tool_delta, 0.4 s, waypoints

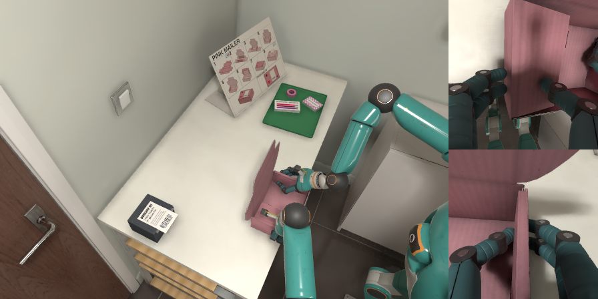R 220 1052 685, -66 61 42, 40 -19 90, 4, tips 0 -17 143, 12 5 146, -12 2 142. L 188 1007 472, -1 94 33, 41 -29 86, 43, tips 0 31 146, 12 -29 147, -12 -29 146. Base. Camera 1880, 0 78 62, 100 0 0

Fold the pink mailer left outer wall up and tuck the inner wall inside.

R494500506497504499496t500522490i500477487m500491495 L512499516522520505472t500487497i500510498m500509498
